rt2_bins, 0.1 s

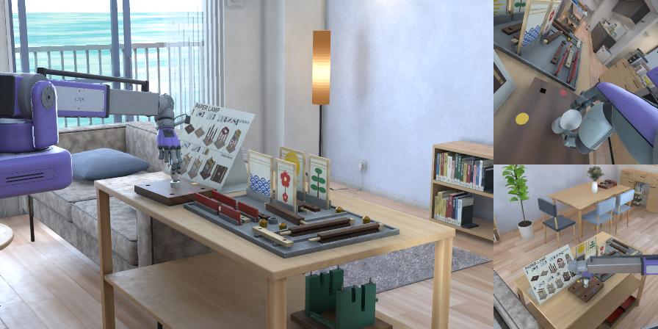R 685 312 877, 0 0 -100, -35 -94 0, 42, tips 16 18 122, 25 75 123, 6 75 123, -9 30 72, -17 31 64. Base. Camera -584 -1742 1399, 60 78 -21, 79 -61 -1

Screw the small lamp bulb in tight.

0 128 128 128 128 128 165 142 128 128 128 128 128 128 128 128 128 128 128 130 127 129 128 128 128 128
